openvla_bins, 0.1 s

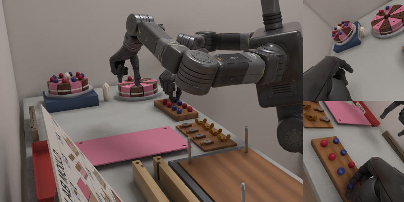R 90 -11 1601, 7 96 28, -67 25 -70, 5, tips 15 33 124, 16 60 125, 6 44 67, -9 40 58, -21 40 53. L -79 -69 1432, 7 96 28, 67 16 -73, 53, tips 15 -1 124, 15 -93 125, 6 -44 74, -10 -40 66, -21 -39 59. Base. Camera 1337, -7 -96 -28

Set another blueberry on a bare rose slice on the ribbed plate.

124 116 129 128 130 128 0 128 128 128 128 128 128 128 128 127 127 129 127 128 128 128 128 128 128 128 128 128 140 128 128 128 128 128 128 128 128 128 128 128 128 128 128 128 128 128 128
